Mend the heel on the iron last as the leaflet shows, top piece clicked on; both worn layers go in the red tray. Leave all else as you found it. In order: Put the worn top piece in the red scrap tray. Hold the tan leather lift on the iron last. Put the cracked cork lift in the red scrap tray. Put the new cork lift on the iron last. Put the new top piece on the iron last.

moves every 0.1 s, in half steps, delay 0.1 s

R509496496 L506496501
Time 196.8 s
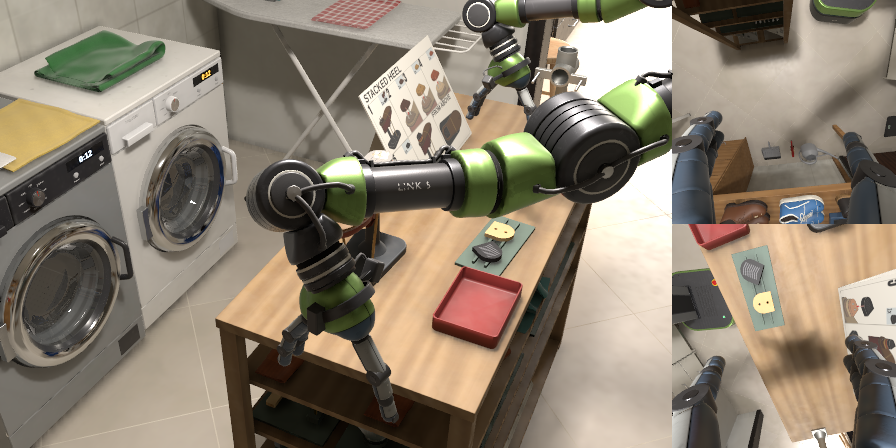C535 R590690617500600500423500564126t500425646i512574647m488574647e649603590 L501665406500600500577500436126t500575645i512426647m488426647e571607439

R508496498
R504496500504506502500
R496498503507514504500
R487498507512524507500e502516496
R479498509516536509500e506526492
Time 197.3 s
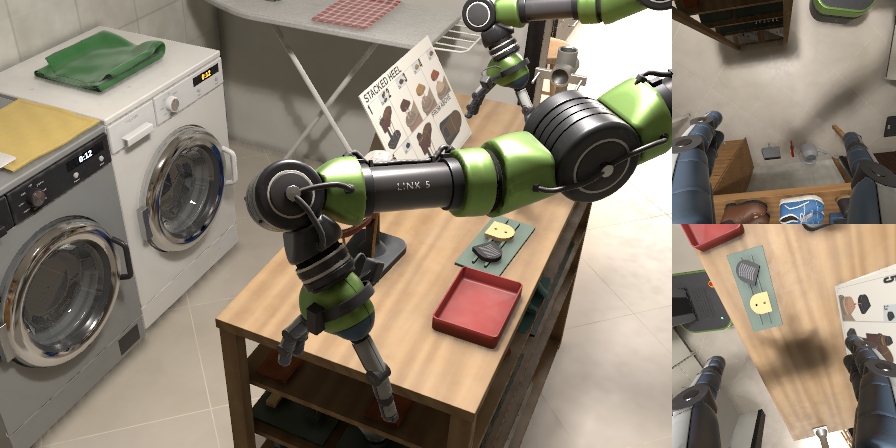C535 R589690617500600502426498568126t500425646i512574647m488574647e649604589 L501665406500600500577500436126t500575645i512426647m488426647e571606439

R473496513519548510500e510536490
R467492512521558511500e512538486
R467488507520568513500e512546486
R468482501517576514500
R470478493513582514500
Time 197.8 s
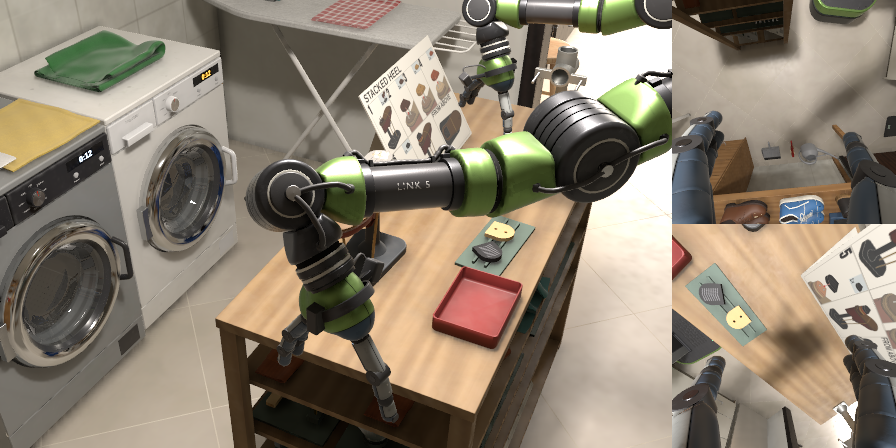C535 R581689620497598517457483589126t500425646i512574647m488574647e651612587 L501665406500600500577500436126t500575645i512426647m488426647e571606439

R475476484506584514500
R478472473498586512500
R483470464491584513500
R488468455485580510500
R491468450481574510500
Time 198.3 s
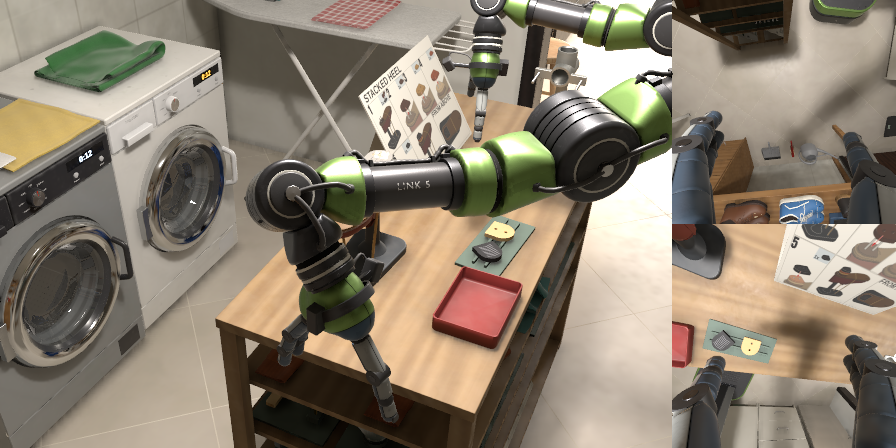C535 R575684616500598520517480597126t500425646i512574647m488574647e656623583 L501665406500600500577500436126t500575645i512426647m488426647e571606439

R494466447477566508500
R497468451476556507500
R500472454477546506500
R501476464482534504500
R503484474487522502500
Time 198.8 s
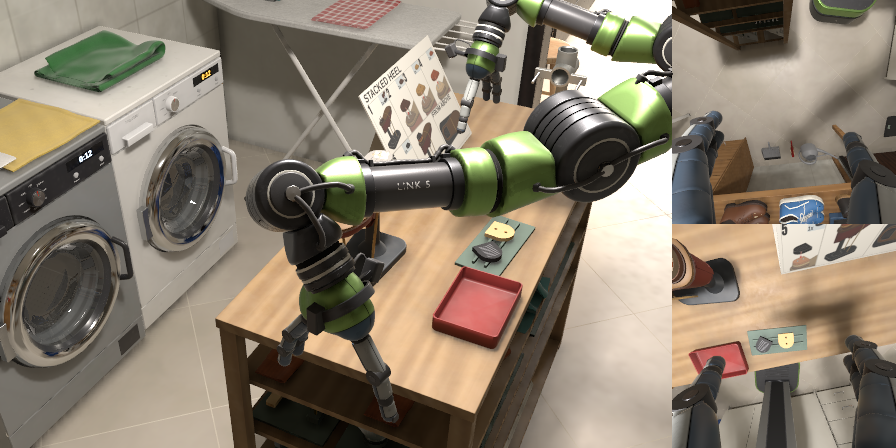C535 R574678605501600504557496582126t500425646i512574647m488574647e661631580 L501665406500600500577500436126t500575645i512426647m488426647e571606439

R503490486
hold
hold
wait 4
R507496499
hold
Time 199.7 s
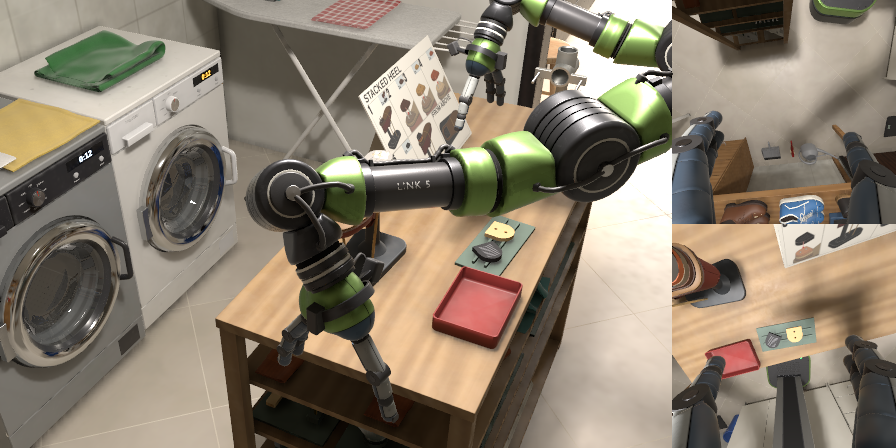C535 R573676603500600500563500578126t500425646i512574647m488574647e662633579 L501665406500600500577500436126t500575645i512426647m488426647e571606439

R507496499
hold
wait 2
Rt500508500i500492500m500492500 L505504516499506502500t500491500i500509500m500509500
Rt500512500i500488500m500488500 L502514535497514501500t500488500i500512500m500512500
Rt500511500i500489500m500489500 L496530571496526500500t500489500i500511500m500511500
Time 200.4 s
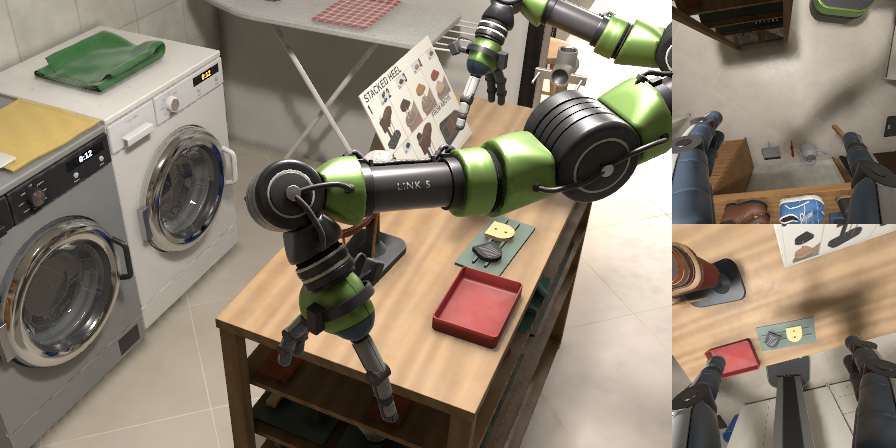C535 R574676602500600500563500578126t500427646i512572647m488572647e662634579 L500665406500600500576500435126t500574646i512428647m488428647e571607440

Rt500510499i500490499m500490499 L494540599494538499500t500489499i500511499m500511499
Rt500511500i500489500m500489500 L497546623491544500500t500489500i500511500m500511500
Rt500511500i500489500m500489500 L506548637489546499500t500489500i500511500m500511500
Rt500504500i500499500m500499500 L516544645488546501500t500499500i500501500m500501500
Rt500508500i500494500m500494500 L524538647490544502500t500492500i500506500m500506500
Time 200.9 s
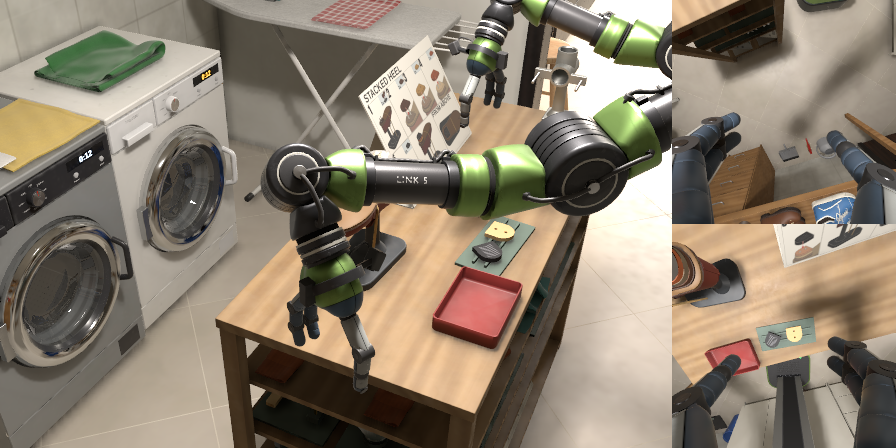C535 R574676603500600500563499578092t500445646i512554647m488554647e662634579 L499673426500600495558496419091t500555646i512447647m488447647e575621453

Rt500502500i500497500m500497500 L532532644489544503500t500497500i500503500m500503500
Rt500504500 L539528643491542504500t500496500i500505500m500505500
Rt500503500i500498500m500498500 L543526644491540504500t500495500i500504500m500504500
Rt500514499i500490500m500490500 L548524644491540504500t500483499i500513500m500513500
Rt500501500i500498500m500498500 L552520644489538503500t500495500i500504500m500504500
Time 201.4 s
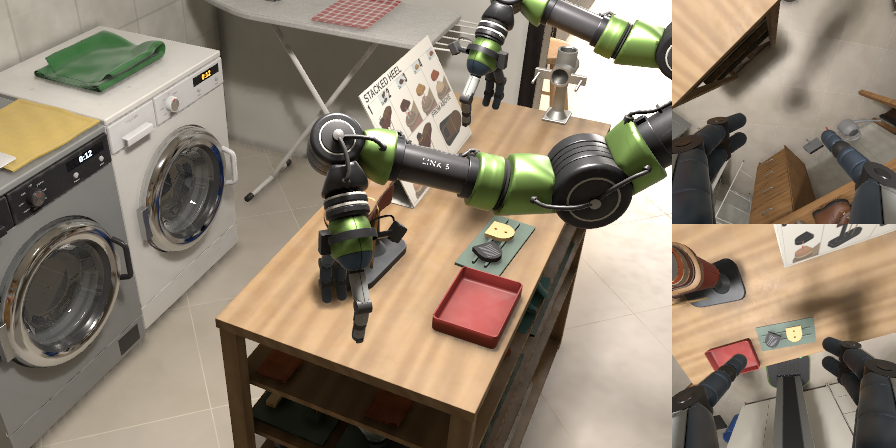C535 R574676602500600500562500578082t500451646i512549647m488549647e662634579 L505681456495599488530490405081t500549646i512452647m488452647e588637470

Rt500507500i500493500m500493500 L555518643490538502500t500503500i500499500m500499500
Rt500494500i500503500m500503500 L560516641492538502500
L561516640491538504500i500496500m500496500
L564514639491540504500
L565512637491540504500
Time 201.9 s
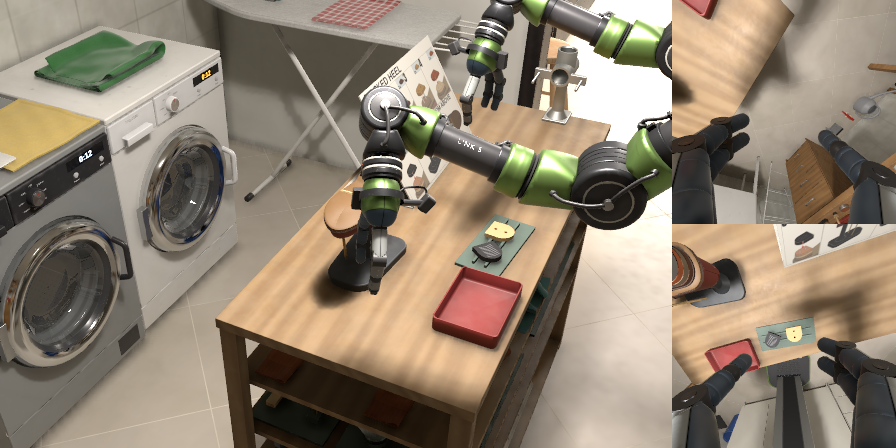C535 R574676603500600500562500578074t500454646i512545647m488545647e662634579 L515685485489598483503483401076t500547646i512454647m488454647e601647483

L565512633491538504500
L561512623493536505500
L550508597495528504500
L536504569496520503500
L521500536
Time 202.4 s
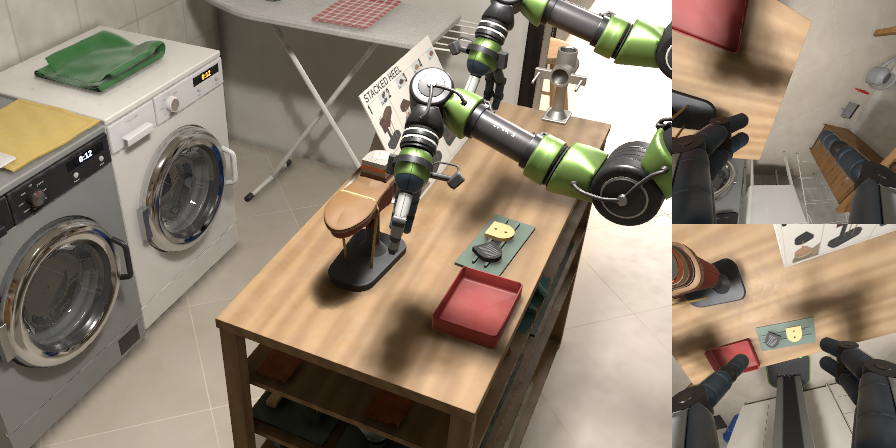C535 R574676603500600500562500578078t500452645i512547647m488547647e662634579 L527688512481596481478477405077t500548646i512454647m488454647e613652491

L512500516500506500500
hold
hold
hold
hold
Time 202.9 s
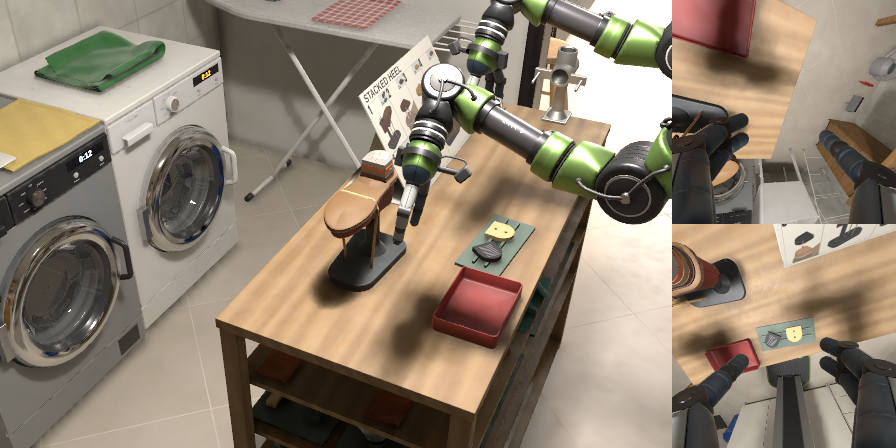C535 R574676603500600500562500578078t500452645i512547647m488547647e662634579 L530688517480596481473476407077t500548646i512454647m488454647e615652493

hold
hold
L505496498
hold
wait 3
B502501502
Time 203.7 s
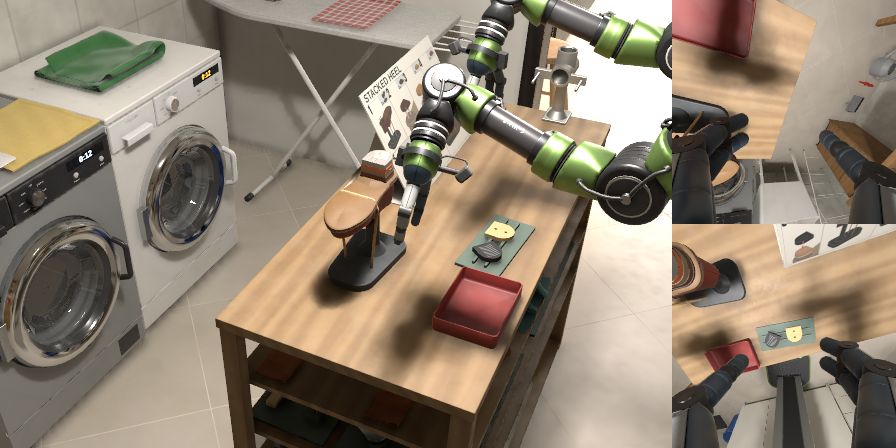C535 R574676603500600500563500578078t500452645i512547647m488547647e662634579 L530688516480596481473476407077t500548646i512454647m488454647e615652493

B510505507
B520510513
B531516520
B538520525
B543523529
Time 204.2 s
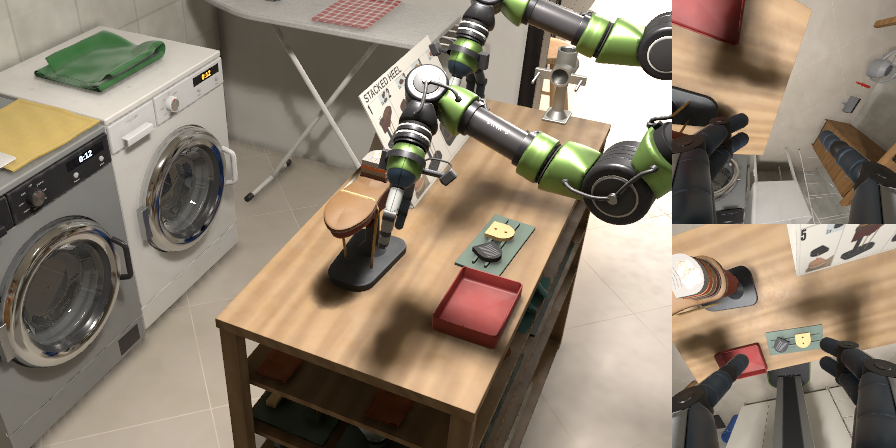C535 R560675599499600500559500581078t500452645i512547647m488547647e651633579 L520687511480596480478476406077t500548646i512454647m488454647e607652492

B544523530
B542523529
B537520525
B530516520
B521510514
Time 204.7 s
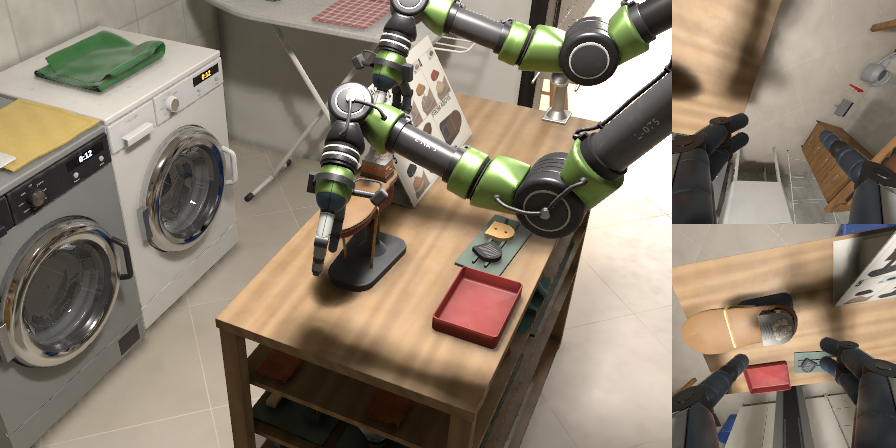C535 R524677588501600500551499586078t500452645i512547647m488547647e619634577 L493688496483596479487476404077t500548646i512454647m488454647e584653485

B510505507
hold
hold
hold
hold
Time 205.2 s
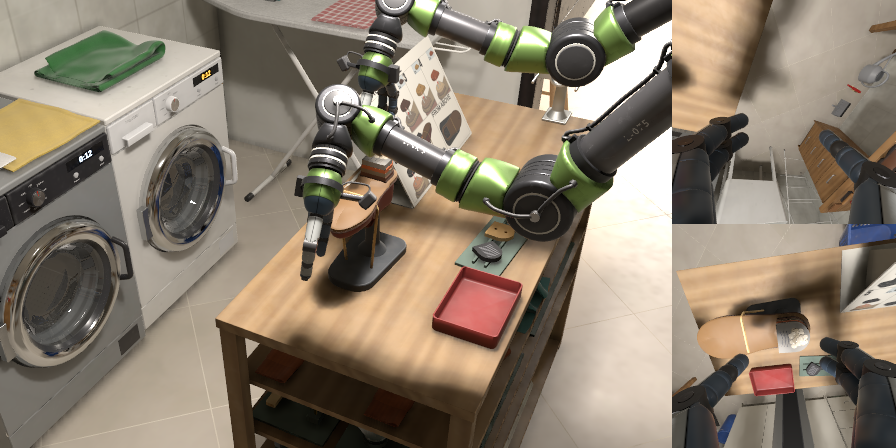C535 R520676586500600500549500587078t500452645i512547647m488547647e611634576 L491687494483596478489476404077t500548646i512454647m488454647e578653484

hold
hold
hold
hold
hold
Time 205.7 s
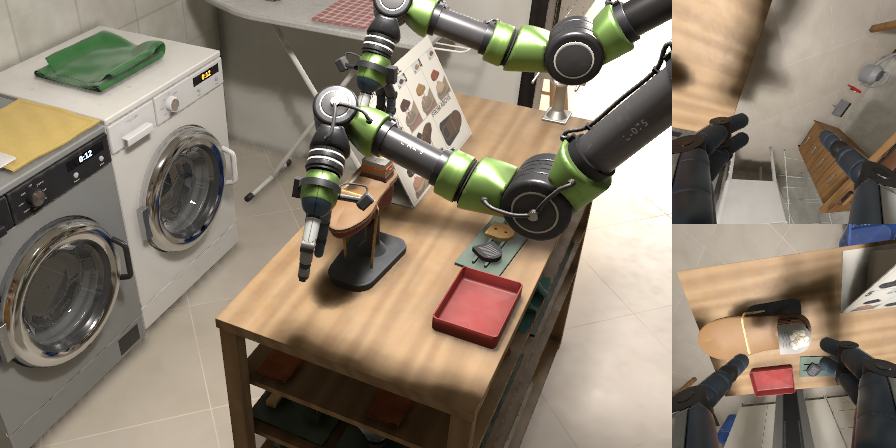C535 R519676586500600500549499587078t500452645i512547647m488547647e610634576 L489688493483596478489476404077t500548646i512454647m488454647e578652484

hold
hold
hold
R504508502
R507520504
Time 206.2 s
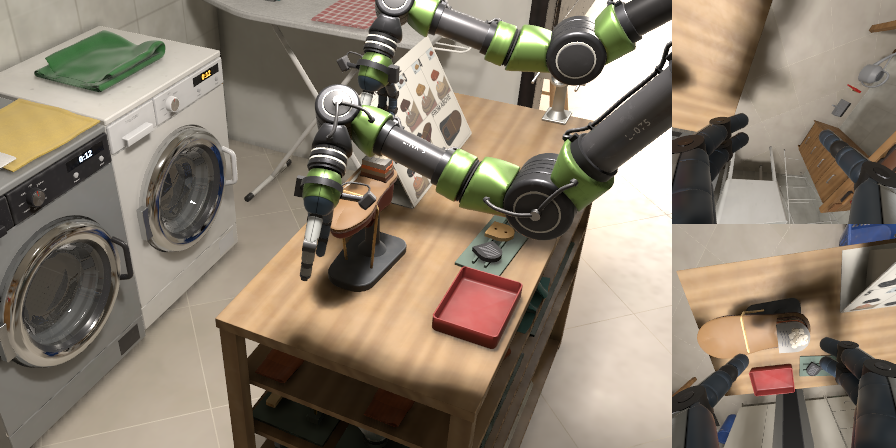C535 R519676586500600500549500587078t500452645i512547647m488547647e610634576 L490688494483596478489476404077t500548646i512454647m488454647e578652484

R513540509
R517556514t500504500i500496500m500496500
R519566515i500497500m500497500
R518568512t500514499i500490499m500490499
R511558508t500503500i500498500m500498500
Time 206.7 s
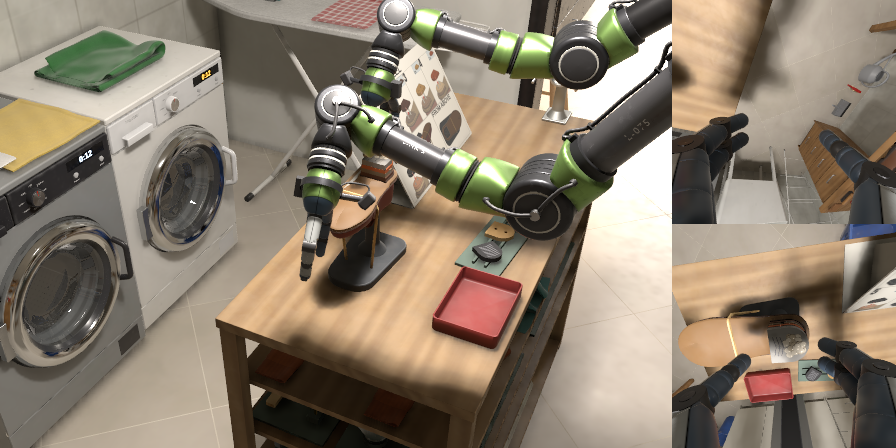C535 R522686588500600500549500587072t500455645i512544647m488544647e613636577 L490688493483596478489476404077t500548646i512454647m488454647e578652484

R507548504500502500500t500512499i500491499m500491499
R504534502t500503500i500497500m500497500
R504522500t500505500i500495500m500495500
Rt500504500i500495500m500495500
hold
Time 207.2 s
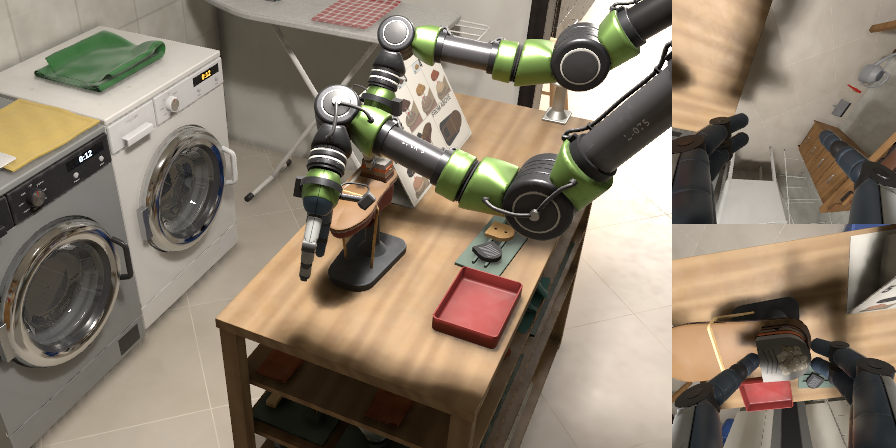C535 R522695589501600500550500587054t500465645i512537646m488536646e614637577 L490688494483596478489476404077t500548646i512454647m488454647e578652484

Rt500499500i500495500m500495500
Ri500499500m500500501
Rt500511498i500492499m500492499
Rt500523494i500485497m500485497
Rt500530490i500479495m500478494
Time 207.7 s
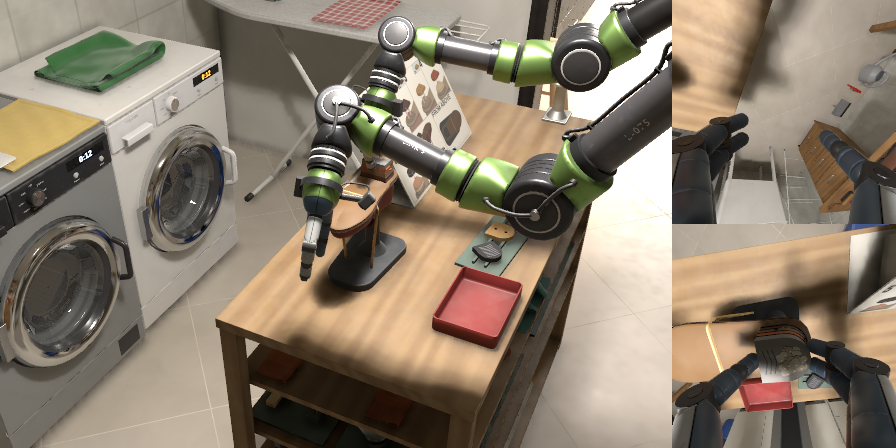C535 R522695589500600500550500587049t500466645i512532646m488533647e614637577 L490688494483596478489476404077t500548646i512454647m488454647e578652484

hold
Rt500528491i500478495m500477494
Ri500478494
R504496502
R504492502
R504490502
R504486500
R504484500
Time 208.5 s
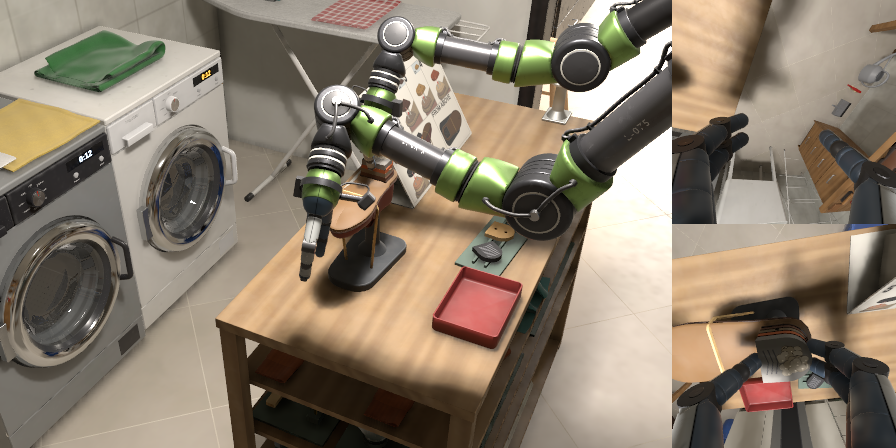C535 R522695588501600500550499587047t500468644i512532646m488533647e614637577 L490688493483596478489476404077t500548646i512454647m488454647e578652484

hold
R504482500
hold
R504496500
hold
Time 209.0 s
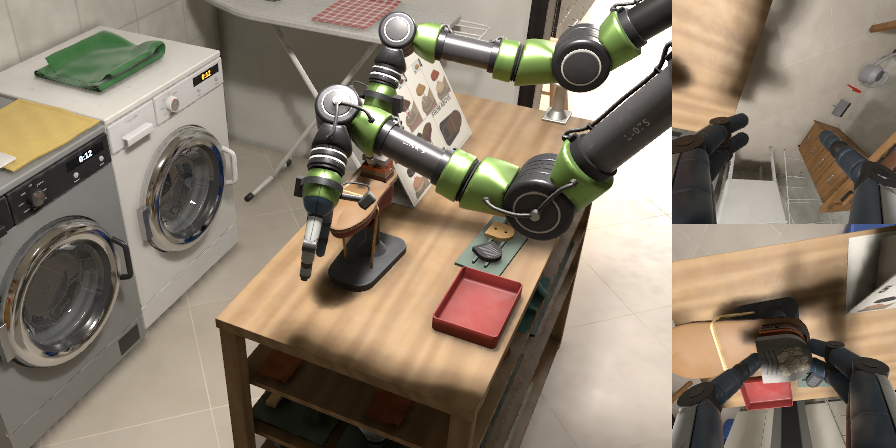C535 R523693589500600500550500587047t500468644i512532646m488533647e614637577 L490688493483596478489476404077t500548646i512454647m488454647e578652484

hold
hold
hold
R504498497
hold
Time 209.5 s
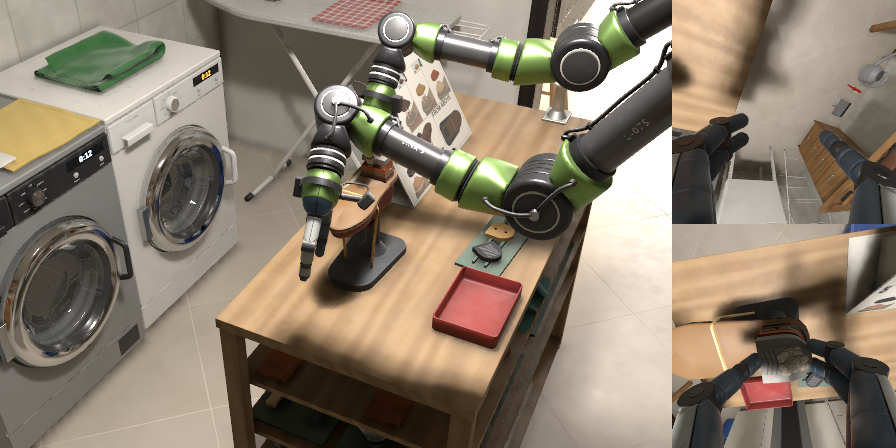C535 R522693589500600500550500587047t500468644i512532646m488533647e614637577 L490688494483596478489476404077t500548646i512454647m488454647e578652484

hold
hold
R503488499
R504474497 L504498502500502500500
R510456485500498500500 L507496513501508498500
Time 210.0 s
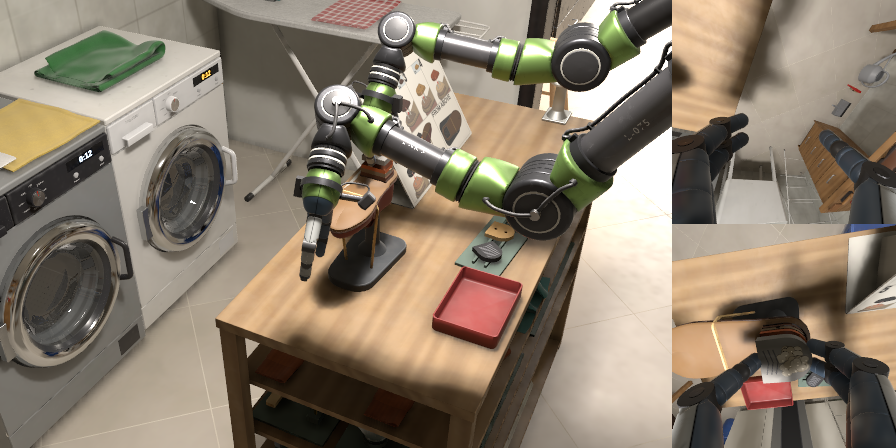C535 R522692588500600500550500587047t500468644i512532646m488533647e614637577 L490688494483596478489476404077t500548646i512454647m488454647e578652484

R520448467 L513496530500518496500
R538462434499496497500 L521496559500534491500
R554484404499496497500 L527496585499548488500
R567520384499496497500 L533494604499560486500
R573548380500496500500 L534494614500566484500
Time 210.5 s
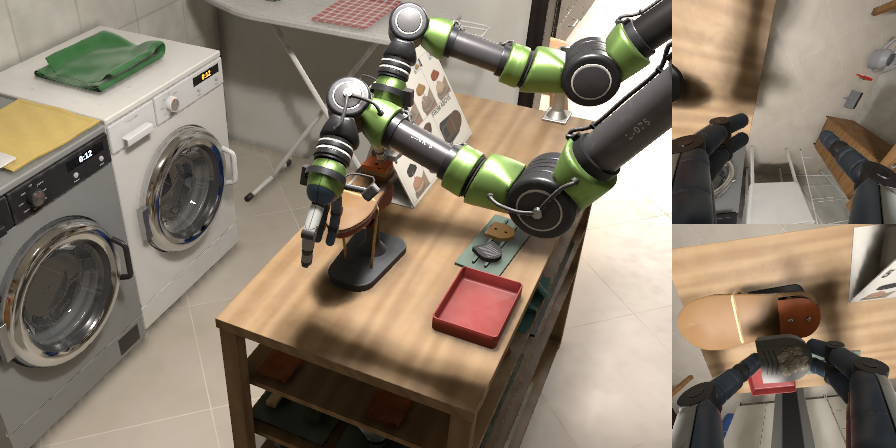C535 R528685577501600500548499588047t500468644i512532646m488533647e618642572 L493687504484597482468477408077t500548646i512454647m488454647e580653486

R576576389 L537494617500570484500
R574596399 L539494618500570484500
R574610408 L540494619501572485500
R573616414 L540492619501570485500
R574618417497500501500 L540492619503570486500
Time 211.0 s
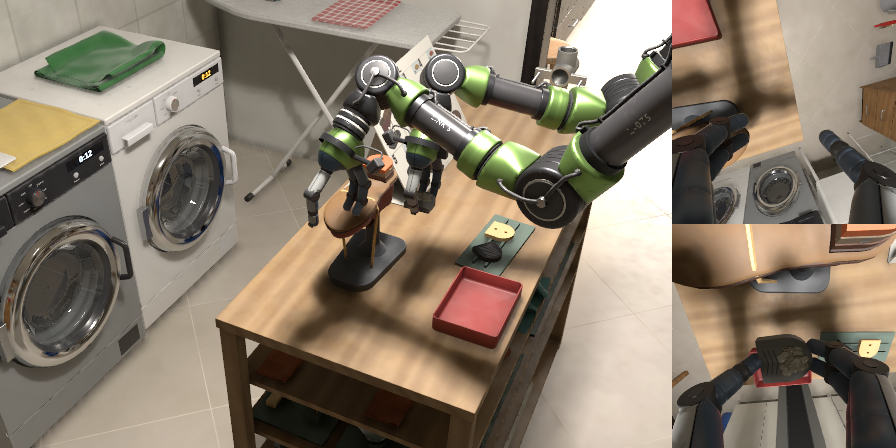C535 R543703555501600500547499588047t500468644i512532646m488533647e634656561 L500687528488599488426483435077t500548646i512454647m488453647e585653492

R573618419 L540492619502570488500
R574616422 L542492620502572488500
R571608427499500502500 L543492618502572488500
R558586443 L546492618504572488500
R542560459 L544492617504570488500
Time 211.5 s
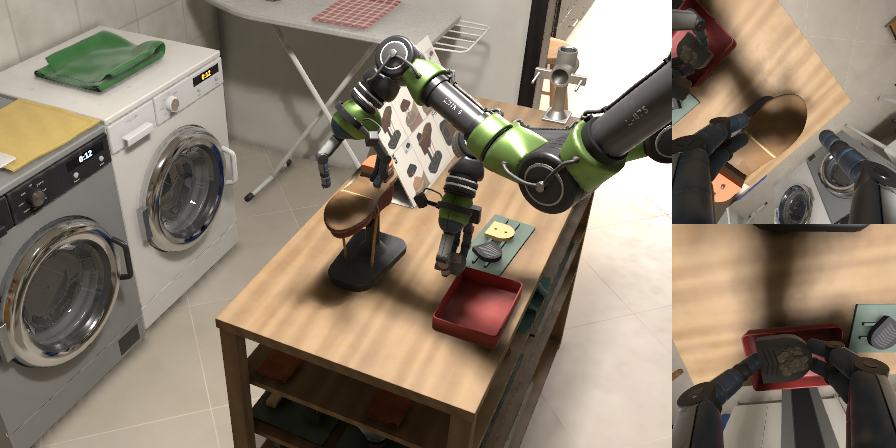C535 R557727539501600500547500588047t500468644i512532646m488533647e650663556 L509685553493600493402492481077t500548646i512454647m488453647e587652499

R524532477 L546492618505570491500
R513516489499500502500 L544492617505570491500
L544490612506568492500
L543492602506564492500
L536492581506550494500
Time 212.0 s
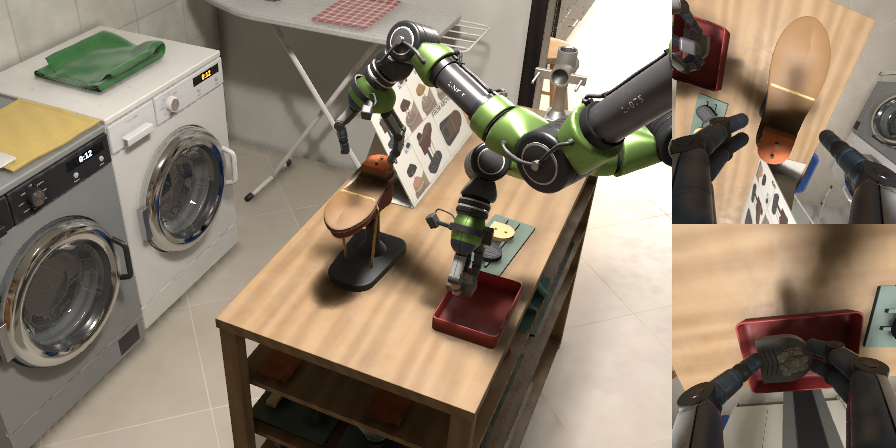C535 R561733535500600499547501588047t500468644i512532646m488533647e655664554 L518684578498600497405499530077t500548646i512454647m488453647e588648506

L525494554505536496500
L514496528
L508498511
L504498502502502501500
hold
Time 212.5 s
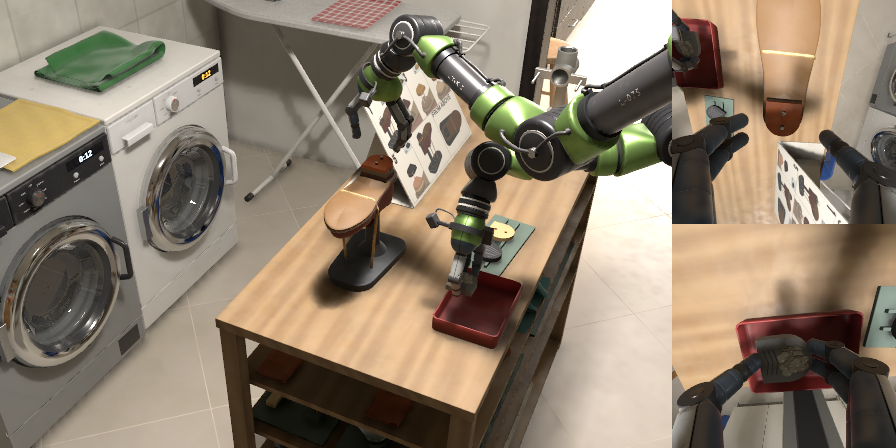C535 R561733535500600499547501588047t500468644i512532646m488533647e655664554 L522683587500600500413500549077t500548646i512454647m488453647e587645510

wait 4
R501498498 L502500496
R499498497
hold
hold
hold
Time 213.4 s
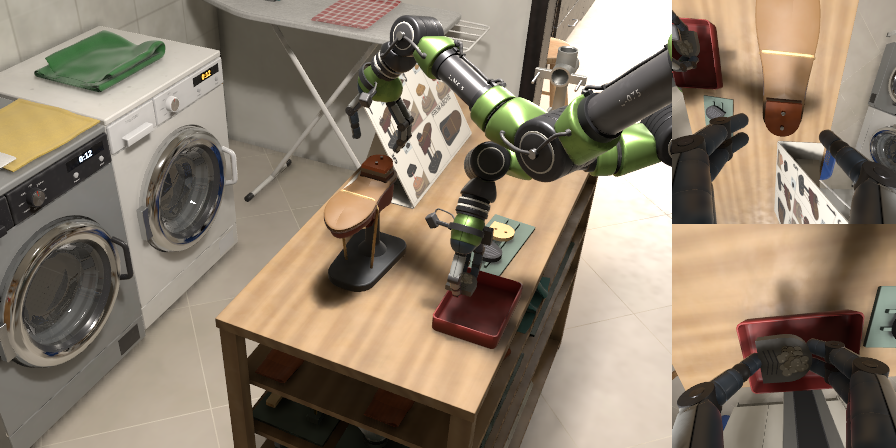C535 R561733535500600499547501588047t500468644i512532646m488533647e655664554 L522683587500600500413500549077t500548646i512454647m488453647e587645510

R502510501t500525493i500480495m500480495 L501510498
R503526504502502501500t500521495i500483496m500483496 L502522496t500496500i500504500m500504500
R503550504t500518496i500485497m500485497 L502542496t500497500i500502500m500502500
R503566504t500516497i500487497m500487497 L504554497i500503500m500503500
R502570501t500515497i500488497m500488497 L504556497t500497500i500503500m500503500
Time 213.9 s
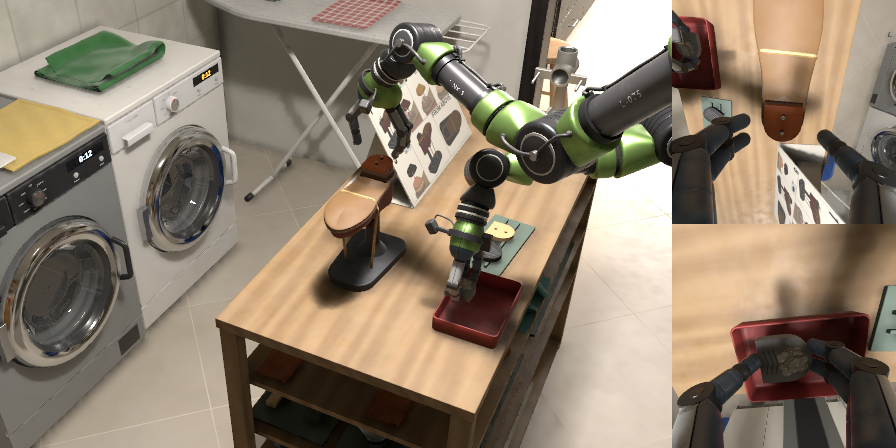C535 R561738535500600500547500588047t500468645i512532646m488533647e654664554 L522688587500600500413500549073t500545646i512456647m488456647e588645509

R502562501t500511498i500491498m500491498 L504550497t500493500i500506500m500506500
R503546499t500504500i500497500m500497500 L502536496t500495500i500505500m500505500
R503528499t500499500i500501500m500501500 L504524497501500498500t500495500i500505500m500505500
R503512499500500500500t500498500i500502500m500502500 L503512499t500495500i500505500m500505500
R503504499t500497500i500503500m500503500 Lt500495500i500505500m500505500
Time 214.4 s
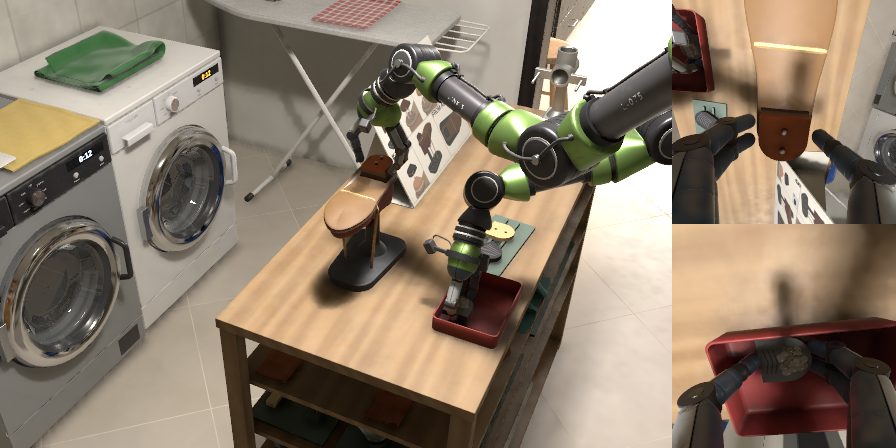C535 R561749535500600500547500588051t500466645i512534647m488534647e651663554 L522697587500600500413500549061t500539646i512461647m488461647e588647508

Rt500496500i500504500m500504500 Lt500495500i500505500m500505500
Rt500495500i500505500m500505500 Lt500495500i500505500m500505500
Rm500503500 Lt500498500i500505500m500505500
R501498498i500502500 Lt500498499i500502499m500502499
R501488498 Lt500493498i500504499m500504499
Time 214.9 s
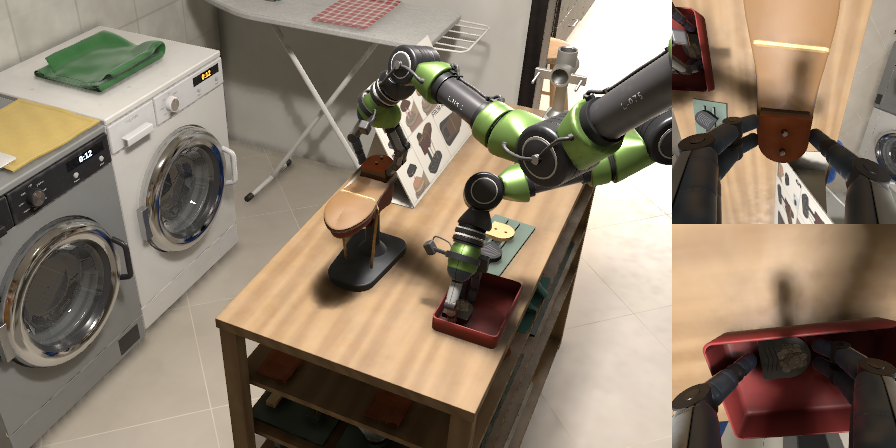C535 R561750535500600500547500588061t500461645i512539646m488539647e650663554 L522697587501600500413501549052t500535646i512466647m488466647e588646508

R501476498 Lt500488497i500507498m500507498
R503454499 Lt500488498i500508499m500508499
R503436504t500496500i500504500m500504500 Li500509499m500509499
R502420517501500503500t500492500i500508500m500508500
R501418537499500506500
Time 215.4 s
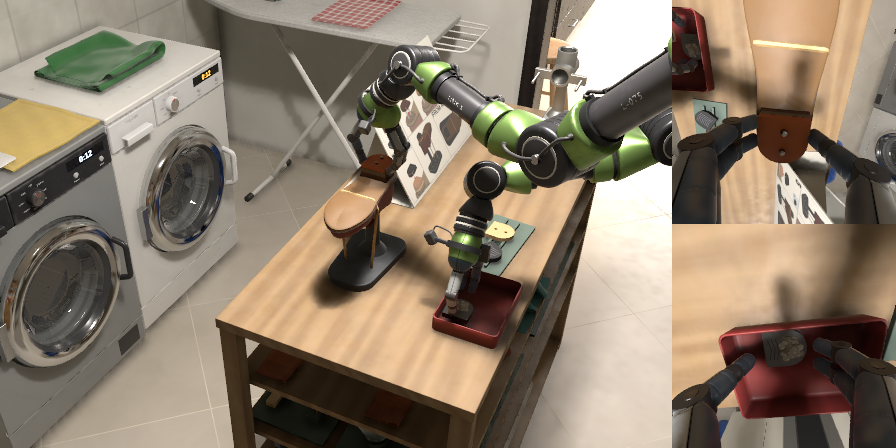C535 R561742536500600500547500588065t500459645i512540646m488540647e653663554 L522697587501600500413501549050t500533645i512467647m488466647e588646508

R501426566499500511500
R500440589499500515500
R503460588499500515500t500499500
R503476570500500513500
R503488540
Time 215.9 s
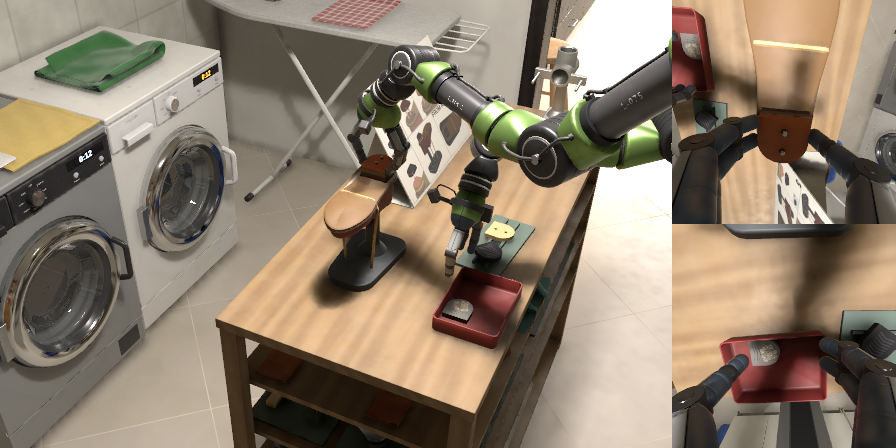C535 R561729550491600499547505588077t500452645i512546646m488546647e659665557 L522697587501600500413501549050t500533645i512467647m488466647e588646508

hold
hold
hold
L501496498
L501488498
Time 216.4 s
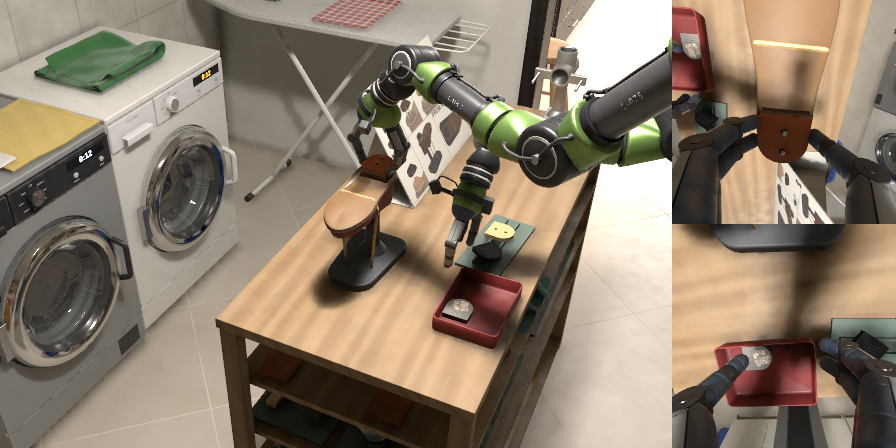C535 R561728554489599499547506588077t500452645i512546646m488546647e661665558 L522697587501600500413501549050t500533645i512467647m488466647e588646508

L501476498
R500496500 L502460496
R491484504 L496444491501500498500
R478464511501500498500 L487432482503498495500
R457432520500498496500 L463430455508496489500
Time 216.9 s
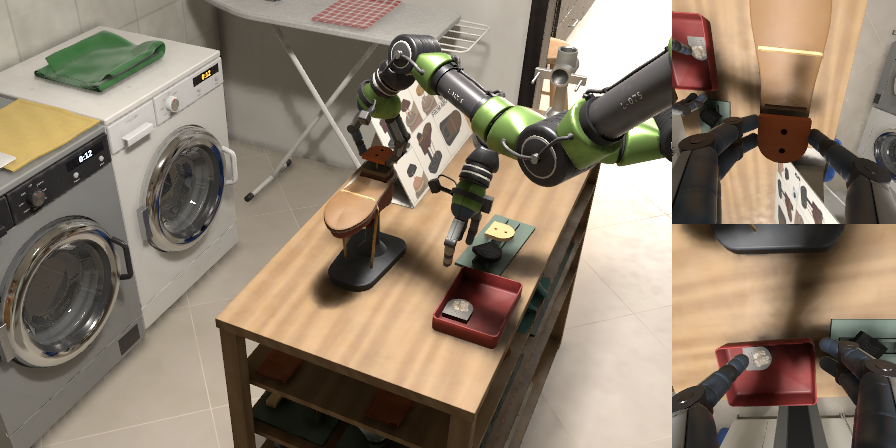C535 R560727554489599499547506588077t500452645i512546646m488546647e660665558 L521691586501600500413501549050t500533645i512467647m488466647e588646509

R441404530501498494500 L440436429513492480500
R427382538502498492500 L417448401520490472500
R421370542502498492500 L408458385522488467500
R419368545502498492500 L407464377523488465500
R421370551502500492500 L416468382522488467500
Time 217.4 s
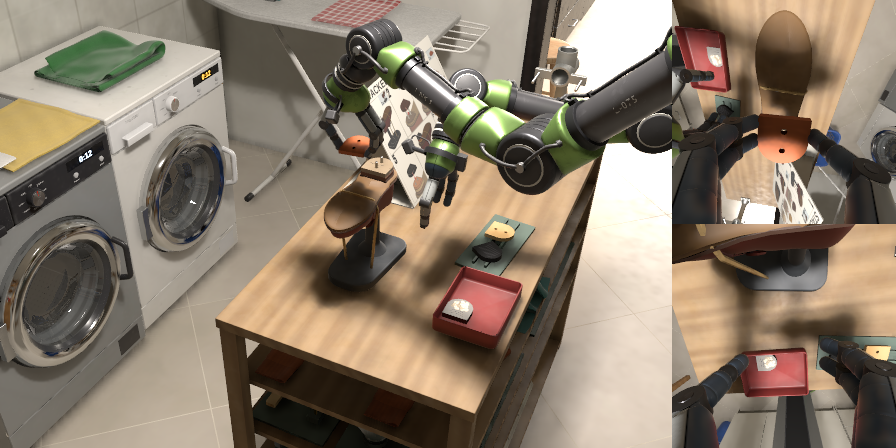C535 R546706561493600500546504589077t500452645i512547646m488546647e646661561 L507679570517598512411510544050t500533645i512467647m488466647e579645502

R419382566502500492500 L436472404519490474500
R420400582501502494500 L456478433514492483500
R422432599501504494500 L479488464507496490500
R428460609500506496500
R443486594500506496500
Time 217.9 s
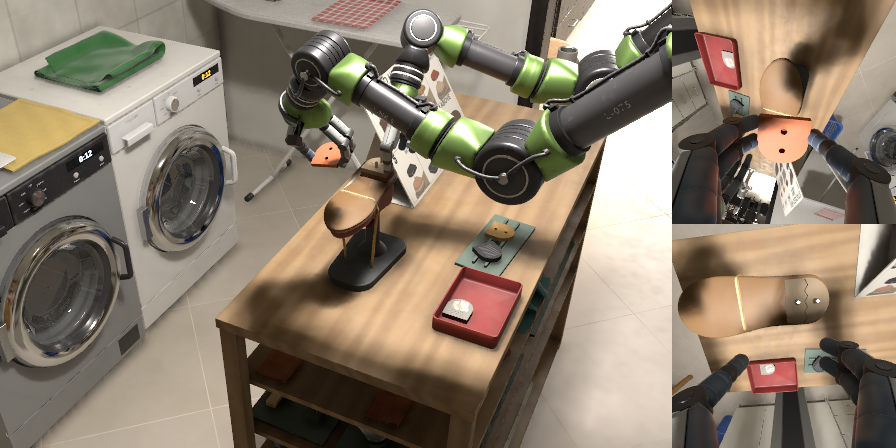C535 R529686577499600500547500588077t500452645i512547646m488546647e623647570 L496675554531592524411519540050t500533645i512467647m488466647e568642492

R463498569
R482504538
hold
hold
hold
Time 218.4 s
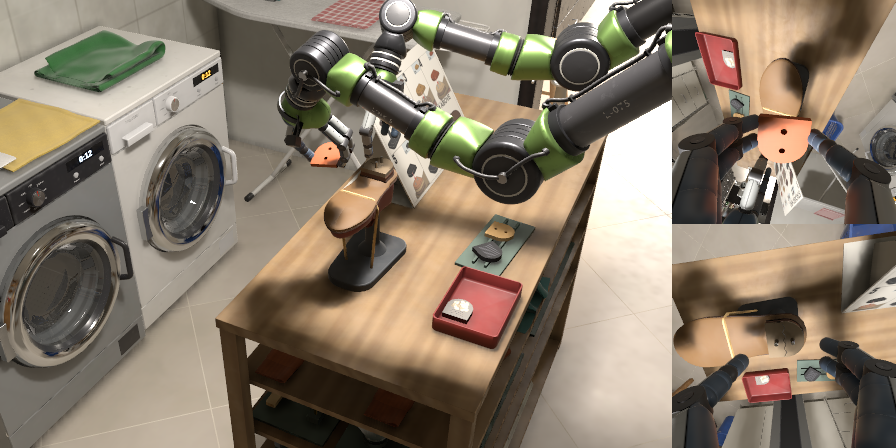C535 R522685588500600500549500587077t500452645i512547646m488546647e614637577 L496675554531592524411520540050t500533645i512467647m488466647e568642492

hold
hold
hold
hold
L504496502
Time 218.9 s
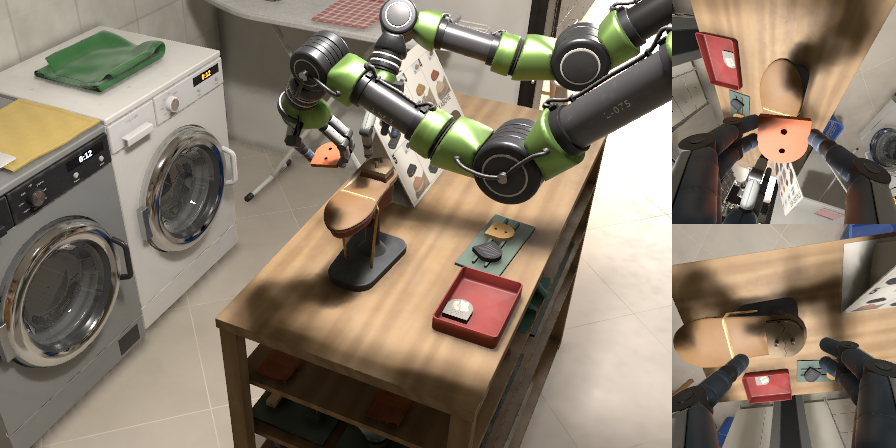C535 R522686588500600500549500587077t500452645i512547646m488546647e614637577 L496675554531592524411520540050t500533645i512467647m488466647e568642492

hold
hold
hold
hold
R504508500
R504522500t500504500i500496500m500497500
